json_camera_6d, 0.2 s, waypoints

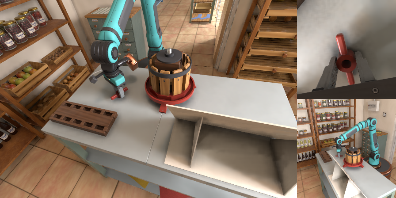R -145 -29 712, 10 67 73, -69 -49 54, 34. Camera 508, -10 -67 -74
{"arm": {"position": [-0.145, -0.029, 0.712], "rotation": [-0.721, 0.557, -0.412, -0.686, -0.488, 0.540], "gripper": 0.034}}

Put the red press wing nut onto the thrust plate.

{"arm": {"position": [-0.145, -0.030, 0.711], "rotation": [-0.727, 0.559, -0.399, -0.678, -0.495, 0.543], "gripper": 0.024}}
